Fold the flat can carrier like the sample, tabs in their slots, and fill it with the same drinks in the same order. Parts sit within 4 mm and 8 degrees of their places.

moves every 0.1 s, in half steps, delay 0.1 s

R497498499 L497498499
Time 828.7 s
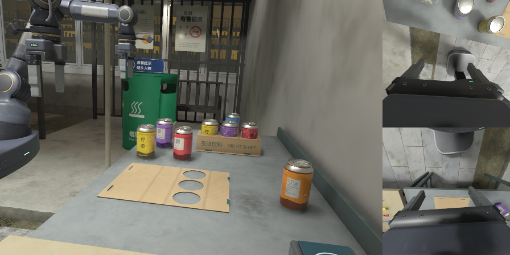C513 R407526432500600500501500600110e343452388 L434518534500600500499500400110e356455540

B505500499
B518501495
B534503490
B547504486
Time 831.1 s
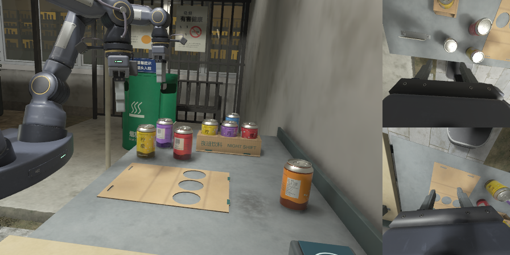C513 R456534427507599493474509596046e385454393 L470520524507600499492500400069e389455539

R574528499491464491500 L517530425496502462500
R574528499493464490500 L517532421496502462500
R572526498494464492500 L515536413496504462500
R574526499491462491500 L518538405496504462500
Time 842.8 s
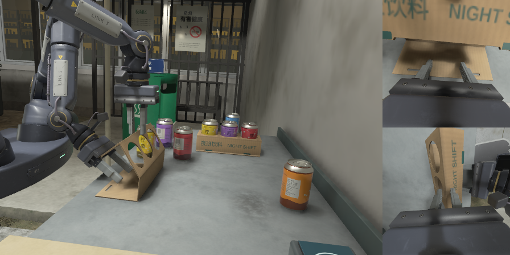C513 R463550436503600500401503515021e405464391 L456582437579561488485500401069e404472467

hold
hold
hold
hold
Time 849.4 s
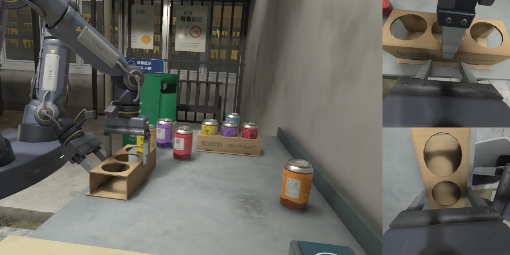C513 R456571437501600500401500515096e410468392 L443582439573568489485500401069e400468469

hold
hold
R494508501500500504510 L489494506501500502537
R496496500500500500500 L478484509501500506500e482478517
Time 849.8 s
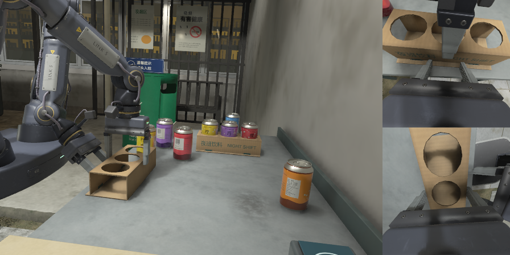C513 R456572437500600500401500515096e411468392 L443582439573568489485500401069e400468469

R496490500 L477468508502500508500
R498482501 L484454504502500508500
R498472501 L492450502501502506500
R498456496 L496446502500502504500
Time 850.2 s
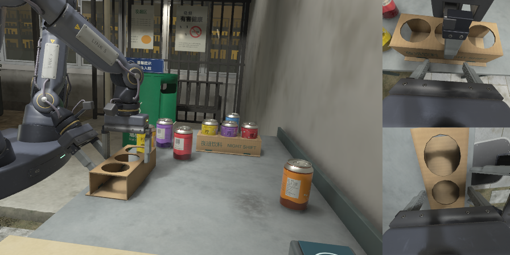C513 R456569437500600500401500515106e409467392 L439575440569572489485500401092e396462475

R496432484 L501428506503502505500
R497416468 L504408512504506507500
R495420448 L510402527507508512500
R494436429 L517410545508512516500
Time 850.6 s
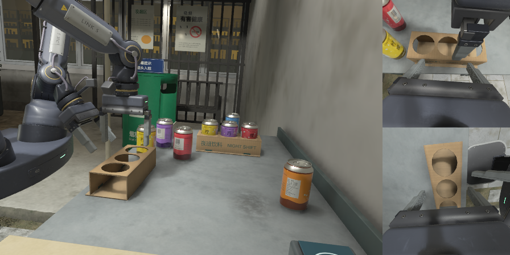C513 R456555432501600500401500515106e402462389 L439559442565575488481501402106e391454492

R493456409 L527430565508514520500
R492472398 L535450583509516522500
R490488395 L541474594510516524500
R491496394 L542490597512518523500
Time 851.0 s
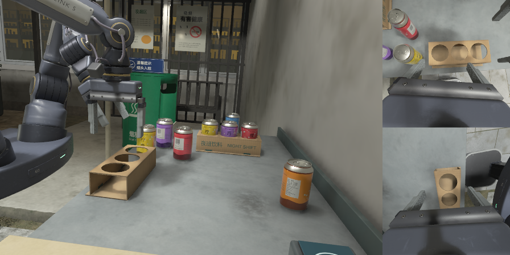C513 R454547413500600501401500515106e390459382 L446545456552585488471503404106e388450518

R491500394 L542500600512518523500
R490500392 L542500600512518523500
R489500393 L542502602512518523500
R490500395 L542502602512518523500
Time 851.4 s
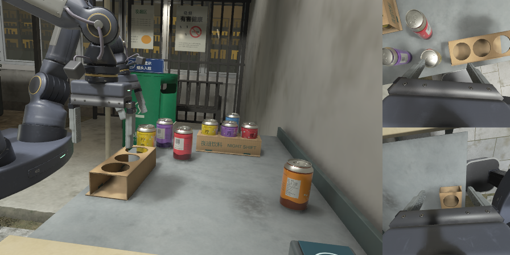C513 R453547390500600501401500515106e382458378 L455545477535593489459505409106e386452531

R492500400 L542502602510516524500
R493498409 L542502602509516522500
R492498429 L542502602511518521500
R493498452 L542504602512518523500
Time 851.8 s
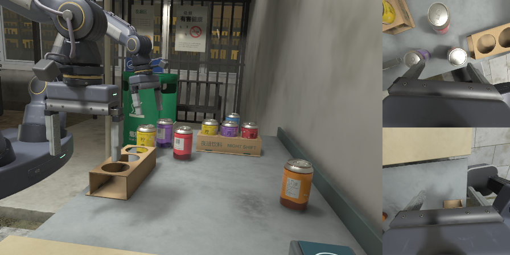C513 R451547370500600501401500515106e379458375 L464546498518598493448503415106e390454535

R497498477 L540510597511516521500
R499500494 L535516588509514518500
L524520562507510512500
L513522538504506507500
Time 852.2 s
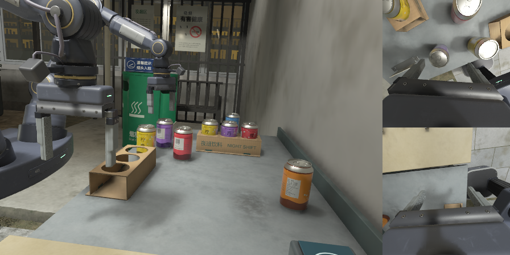C513 R451547365500600500401500515106e378459374 L473548517503600498438500421106e400458537

L506514515504502503500
L500506504
L497500499
hold
